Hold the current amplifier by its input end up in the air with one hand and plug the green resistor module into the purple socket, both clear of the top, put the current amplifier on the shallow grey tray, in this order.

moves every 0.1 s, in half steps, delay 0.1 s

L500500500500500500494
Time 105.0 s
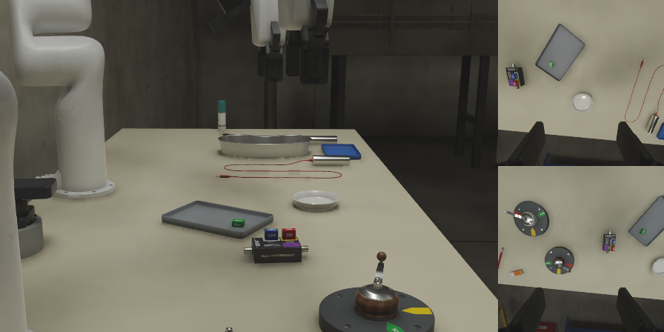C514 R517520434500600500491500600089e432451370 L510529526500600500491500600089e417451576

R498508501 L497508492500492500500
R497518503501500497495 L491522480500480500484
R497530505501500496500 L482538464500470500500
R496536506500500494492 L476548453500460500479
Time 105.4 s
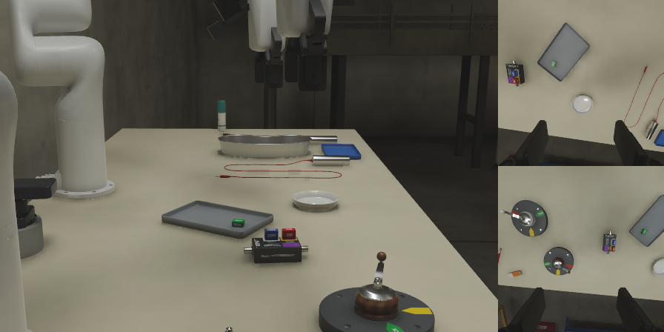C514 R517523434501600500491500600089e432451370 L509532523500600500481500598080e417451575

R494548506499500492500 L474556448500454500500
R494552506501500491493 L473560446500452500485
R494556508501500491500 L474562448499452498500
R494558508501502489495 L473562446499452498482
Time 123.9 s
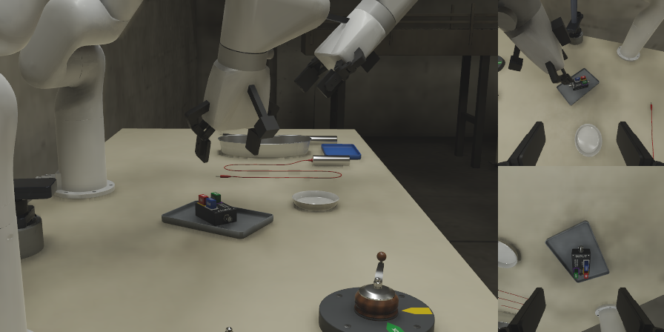C514 R491558497485596524416500446089e457468434 L528533522433571477468502595089e470476536

hold
hold
hold
hold
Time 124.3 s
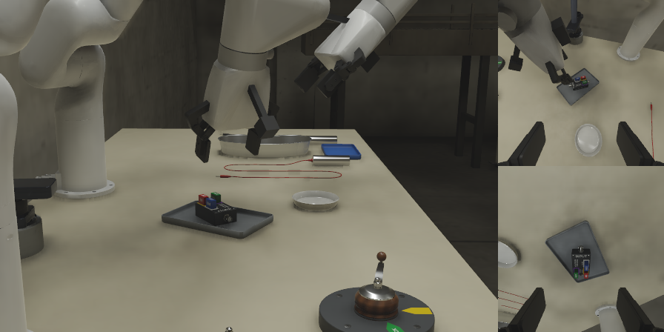C514 R491558497485596524416500446089e457468434 L528533522433571477468502595089e470476536

hold
hold
hold
hold
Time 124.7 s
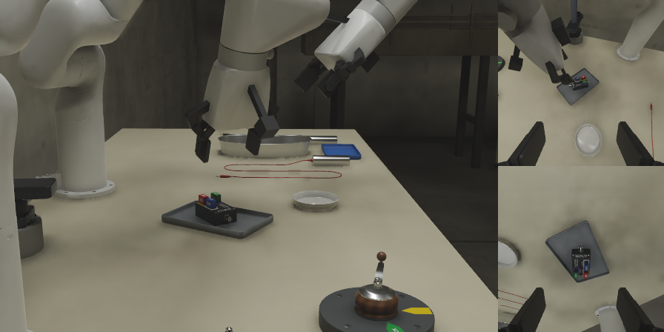C514 R491558497485596524416500446089e457468434 L528533522433571477468502595089e470476536

done
